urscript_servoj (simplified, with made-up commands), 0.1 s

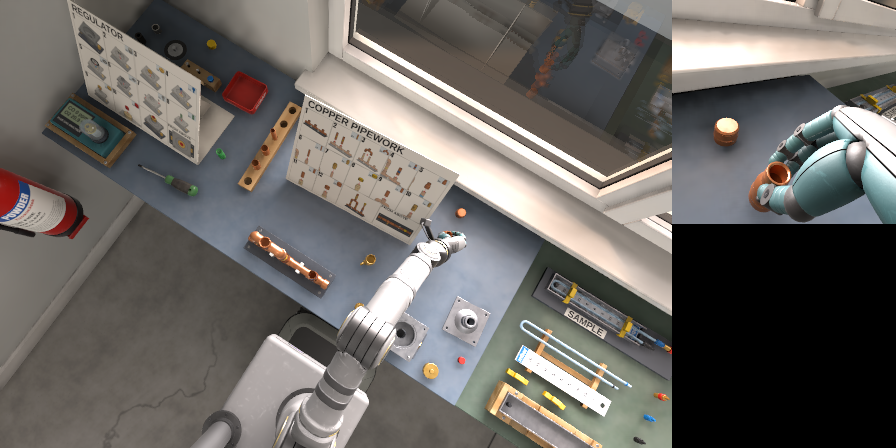R joints -6 59 -13 83 96 -12 -27, 654 -80 54, 38 21 -90, 48 -88 0, 16, tips 13 26 104, 18 54 105, 3 54 105. Torso joints 574. Base. Camera 315 102 1176, 17 9 -98, 53 -85 2
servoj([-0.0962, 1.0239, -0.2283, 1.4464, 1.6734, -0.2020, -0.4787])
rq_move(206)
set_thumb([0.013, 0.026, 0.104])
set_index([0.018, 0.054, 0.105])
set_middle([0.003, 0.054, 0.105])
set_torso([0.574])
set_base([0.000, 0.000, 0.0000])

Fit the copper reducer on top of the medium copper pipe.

servoj([-0.2425, 0.8413, -0.3004, 1.7096, 1.5986, -0.2557, -0.2786])
rq_move(253)
set_thumb([0.013, 0.030, 0.103])
set_index([0.018, 0.052, 0.104])
set_middle([0.003, 0.053, 0.105])
